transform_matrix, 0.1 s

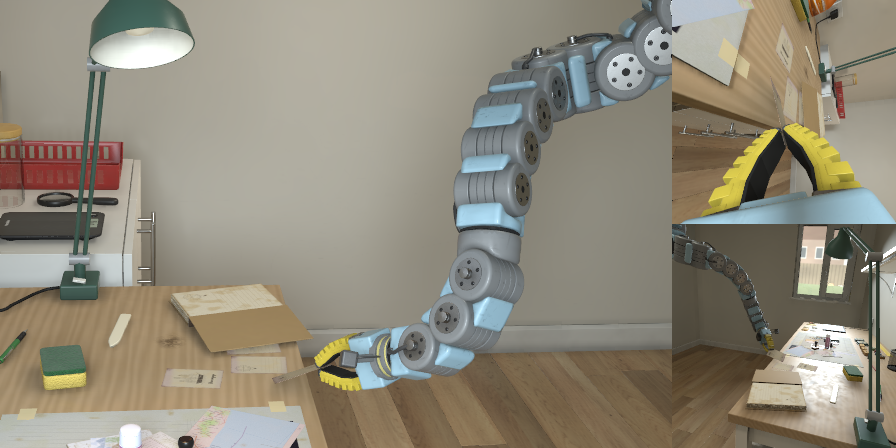R 660 65 38, 60 -68 -42, 28 -31 91, 0. Base. Camera 904 1542 741, -16 -94 -30, -99 15 5
matrix: 0.747 0.284 0.601 0.660 0.665 -0.314 -0.678 0.065 -0.004 0.906 -0.424 0.038; gripper: 0.000
base: 0.000 0.000 0.000

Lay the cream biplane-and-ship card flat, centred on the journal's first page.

matrix: 0.749 0.281 0.600 0.683 0.662 -0.315 -0.680 0.066 -0.002 0.907 -0.422 0.061
